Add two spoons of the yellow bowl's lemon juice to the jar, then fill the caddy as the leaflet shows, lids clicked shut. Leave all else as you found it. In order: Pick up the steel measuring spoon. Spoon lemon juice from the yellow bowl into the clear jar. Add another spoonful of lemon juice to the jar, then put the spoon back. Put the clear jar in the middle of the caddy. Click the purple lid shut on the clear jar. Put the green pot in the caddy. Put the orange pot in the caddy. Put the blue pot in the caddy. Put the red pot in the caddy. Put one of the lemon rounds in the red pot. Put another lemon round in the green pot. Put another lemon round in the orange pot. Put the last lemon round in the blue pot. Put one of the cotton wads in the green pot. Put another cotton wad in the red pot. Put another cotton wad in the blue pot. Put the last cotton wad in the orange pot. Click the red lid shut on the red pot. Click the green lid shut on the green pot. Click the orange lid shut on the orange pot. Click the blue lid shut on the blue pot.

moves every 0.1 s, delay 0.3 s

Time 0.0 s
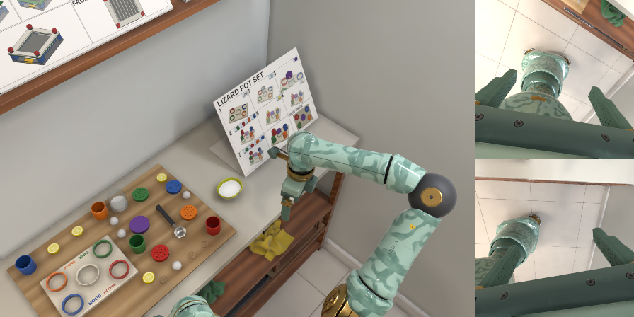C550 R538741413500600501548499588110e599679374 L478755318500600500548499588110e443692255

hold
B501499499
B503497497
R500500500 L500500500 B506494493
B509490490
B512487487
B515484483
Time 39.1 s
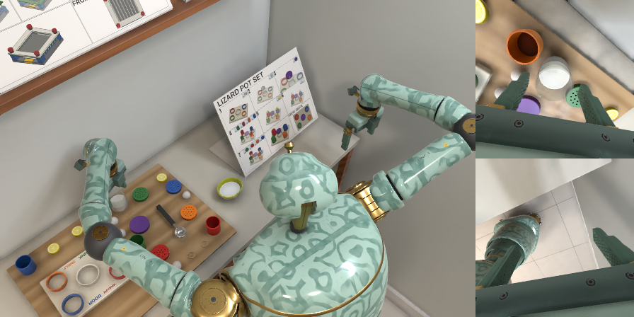C550 R597755483500600500581500558110e645690429 L401785446500600500537500593074e418731376

hold
L500499500500500500460
L500499499500500500460
L500499499500500500460
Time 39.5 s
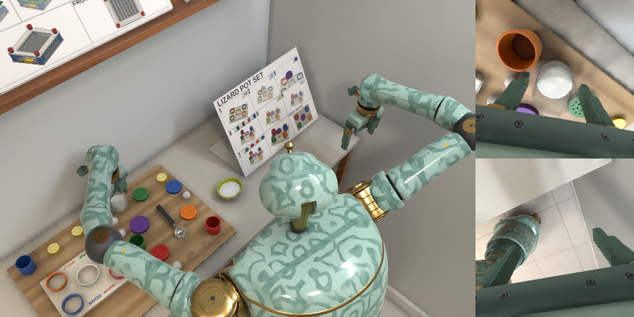C550 R597755483500600500581500558110e645690429 L401790446500600500538500593074e418734376

L500499499500500500490
L500498500500500500490
L500494500500500500490
L501487499
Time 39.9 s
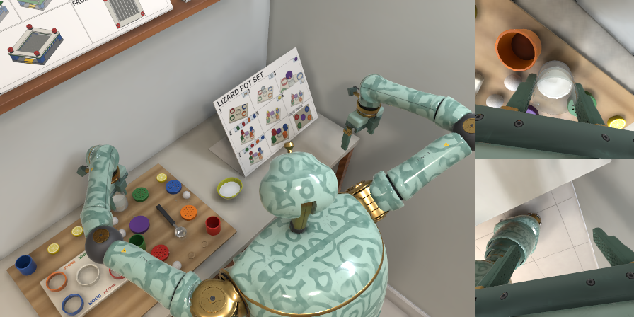C550 R597755483500600500581500558110e645690429 L401790446500600500538500593055e418734376

L500475497
L499467492
L497471478500501500500
L494481463
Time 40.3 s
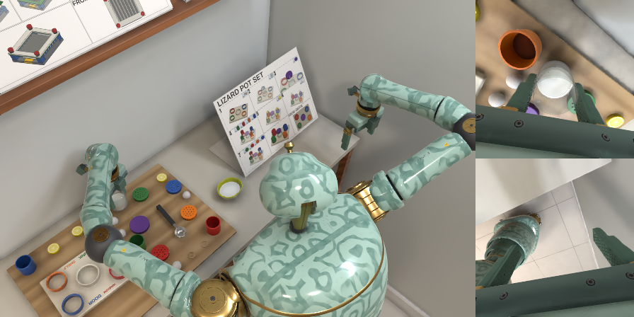C550 R597755483500600500581500558110e645690429 L401788446500600500537500593055e418732376

L492491454500501499500
L492498450499501499500
L492502450499501499500
L492502451499501499500
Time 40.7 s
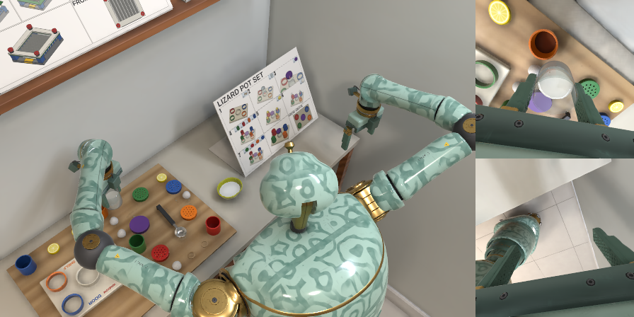C550 R597755483500600500581500558110e645690430 L400776438499600501538500592055e414727366

L492502450499502499500
L492502450
L492502450
L492502450500501500500
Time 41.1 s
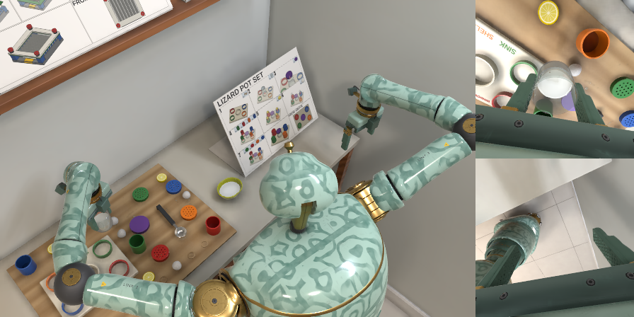C550 R597755483500600500581500558110e645690430 L396776417500600501540500592055e408727345

L493502454
L494502460499501500500
L496501471
L497501482
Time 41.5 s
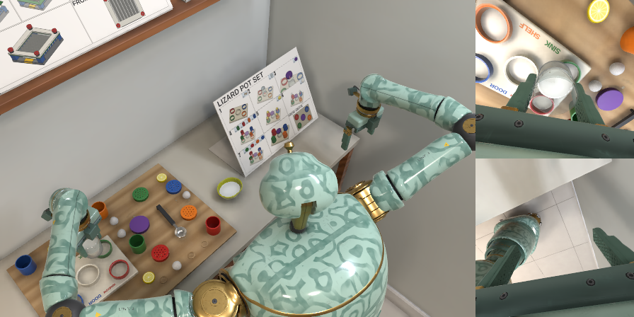C550 R597755483500600500581500558110e645690430 L392777396500600501542499591055e409730325

L499500492
hold
hold
hold
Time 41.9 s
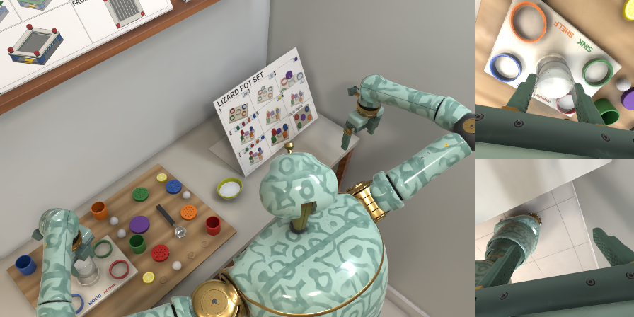C550 R597755483500600500581500558110e645690429 L390778383500600500542500591055e411731314

L500505499
L501511499
L501515500
L501516500
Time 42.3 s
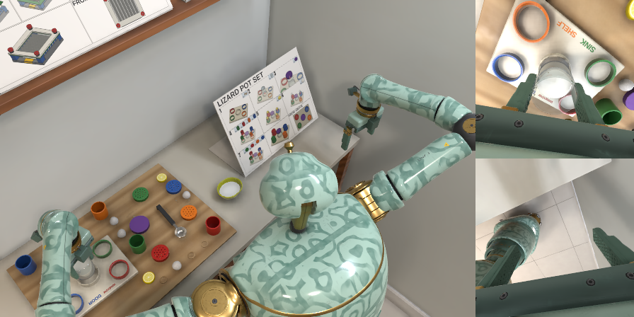C550 R597755483500600500581500558110e645690429 L390778382500600500542500591055e411731313

L500514500500501500500
L500511499
hold
L501501499
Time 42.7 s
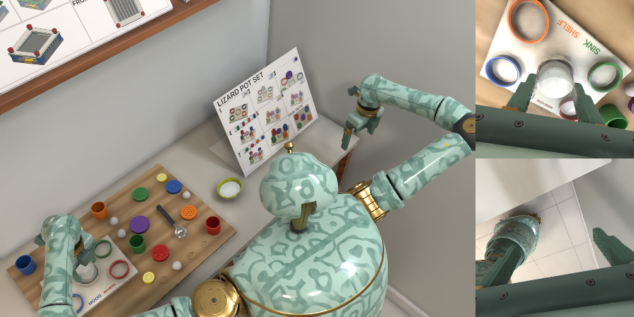C550 R597755483500600500581500558110e645690429 L391784382500600500542500591055e412733313

hold
hold
L501500500500500499511
L501498500
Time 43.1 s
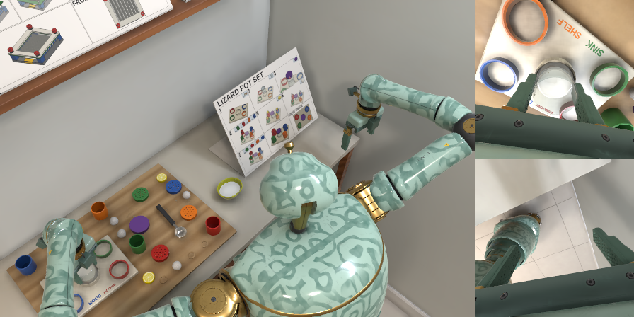C550 R597755483500600500581500558110e645690429 L390787382500600500543500590055e412733313

L500490500500500500500
L501480501
L506469509
L513465519500500500505
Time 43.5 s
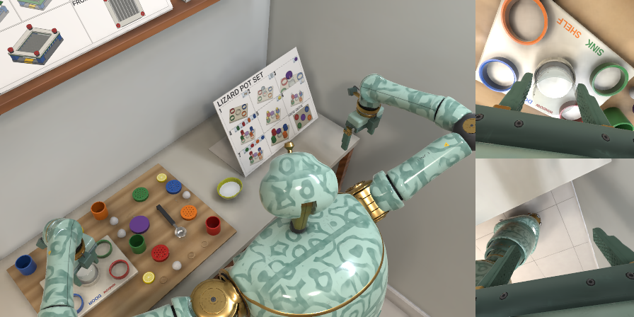C550 R597755483500600500581500558110e645690430 L391787382501600500543500590066e412733313

L522480532500499500500
L529497542499499500504
L531506546
L532508546500499500503
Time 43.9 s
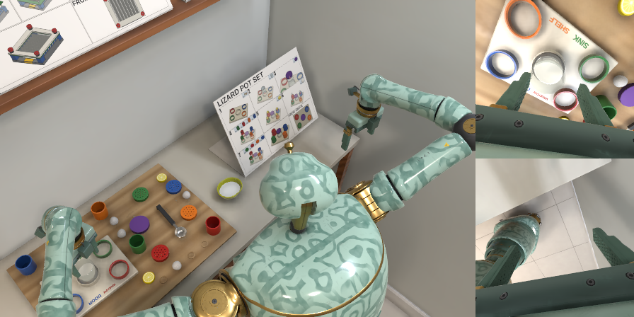C550 R597755483500600500581500558110e645690429 L393775386500600501543499590071e411730316

L531508545
L531509545501499500503
L530514543
L527519539
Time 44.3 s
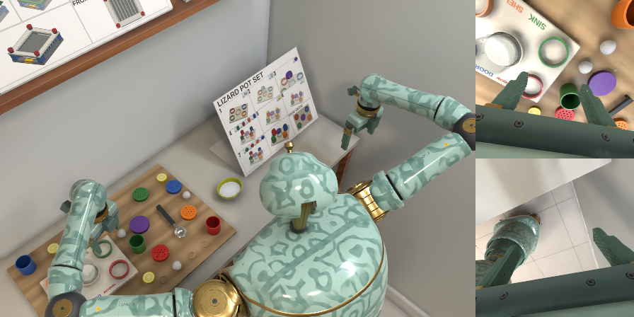C550 R597755483500600500581500558110e645690430 L406776405500600499542501591078e408728334

L517521525
L508520511
L502513502
L500504500
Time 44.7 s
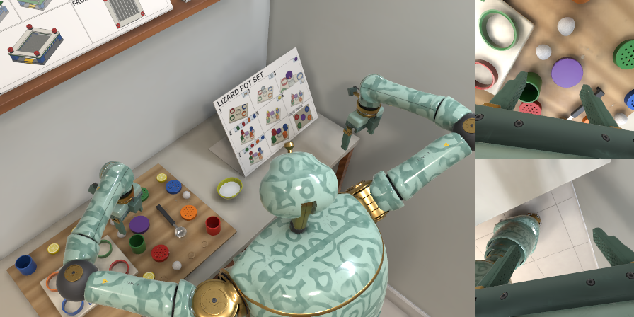C550 R597755483500600500581500558110e645690429 L419782424500600499541501591081e409729352

hold
hold
hold
hold
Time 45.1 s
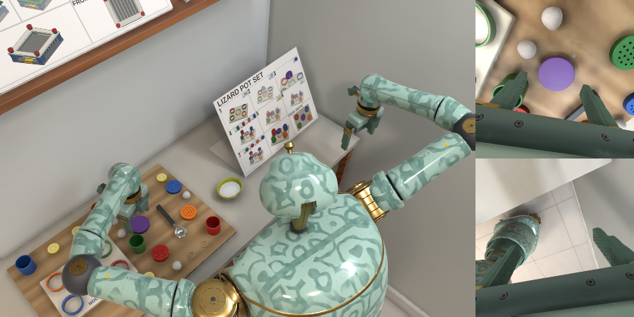C550 R597755483500600500581500558110e645690429 L421788427500600500541500591081e410732355

hold
hold
L499500499
hold
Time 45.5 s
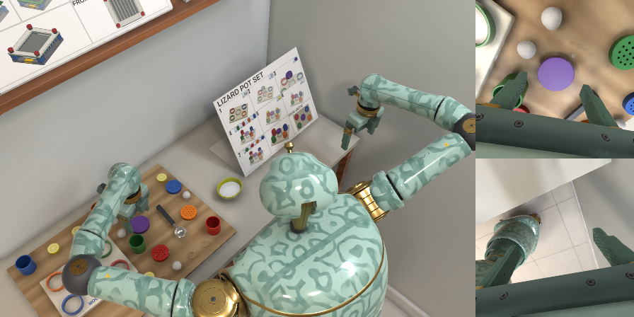C550 R597755483500600500581500558110e645690429 L421787427500600500541500591081e410732355

hold
hold
L500503501
L500508501
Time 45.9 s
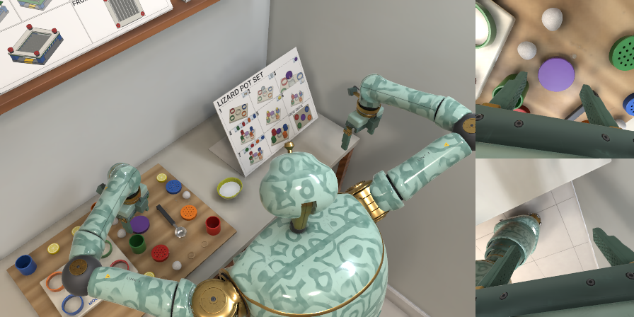C550 R597755483500600500581500558110e645690429 L420788426500600500541500591081e410732355

L500515501
L500519501
L500516500
L500511500
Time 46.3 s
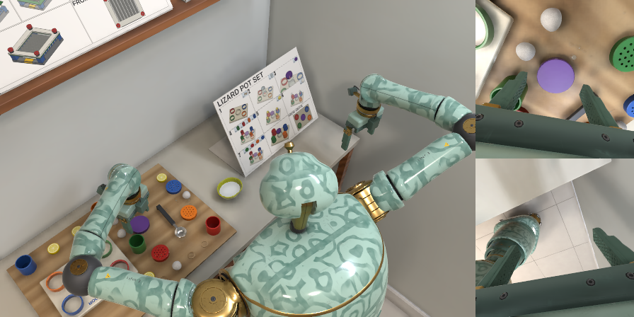C550 R597755483500600500581500558110e645690429 L420789427500600500541500591081e410733355

hold
L500501499
hold
L500500499500500499460
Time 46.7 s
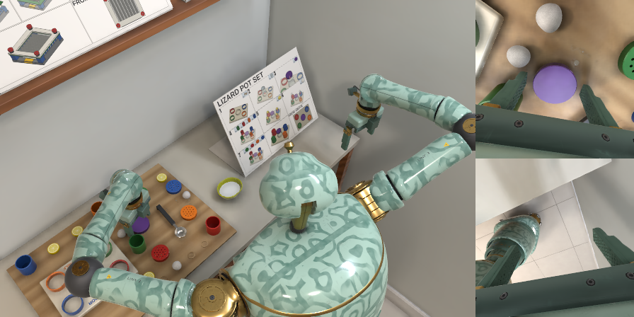C550 R597755483500600500581500558110e645690429 L420796427500600500541500591081e410737356

L500500500500500499460
L500499500500500500460
L501499500500500500490
L501495500500500500490
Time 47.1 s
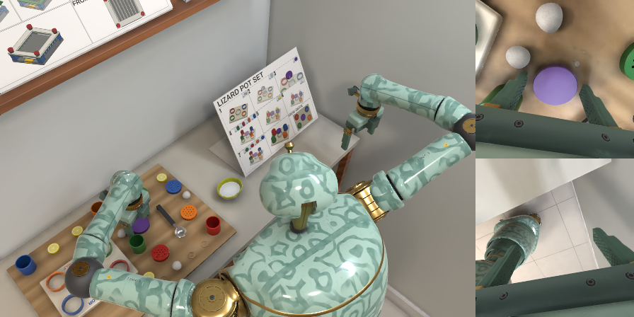C550 R597755483500600500581500558110e645690429 L420797427500600500541500591066e410737356

L500486500500500500490
L497474496
L493462489
L486462478
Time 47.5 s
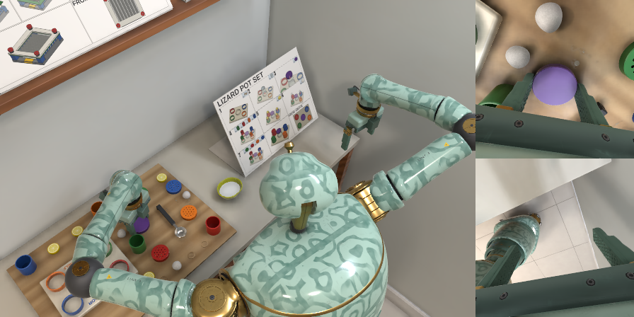C550 R597755483500600500581500558110e645690429 L420796427501600500541500591062e410736356

L478473466
L473484458
L470489455500501500500
L470490454
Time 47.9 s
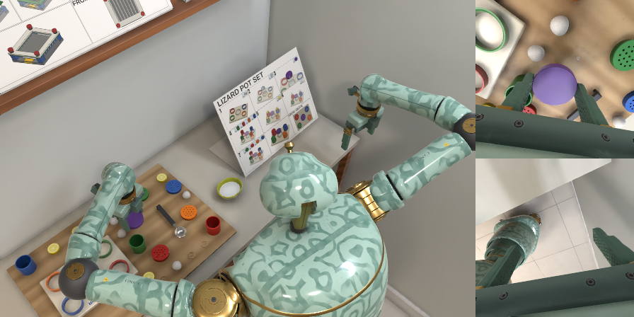C550 R597755483500600500581500558110e645690429 L417782423500600500541500591062e409729350

L470489454499501500500
L470490455
L470491455
L475495462
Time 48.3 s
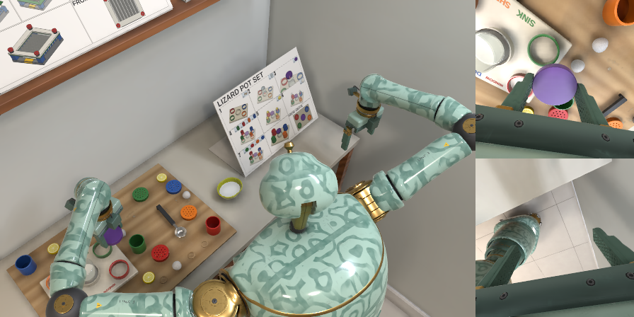C550 R597755483500600500581500558110e645690430 L405776404500600501542499591062e408729331

L483501473
L491504485
L496502494
hold
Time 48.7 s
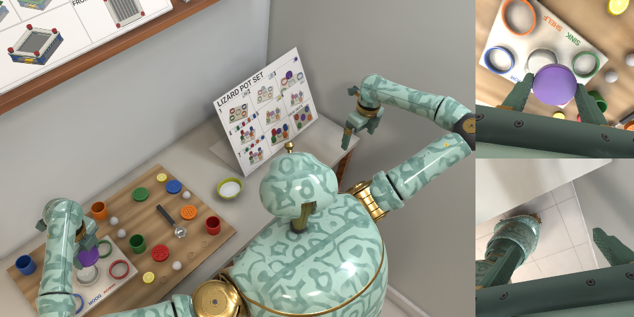C550 R597755483500600500581500558110e645690429 L393773386501600501542499591062e411730317

L500500500
hold
L500503500
L500507500
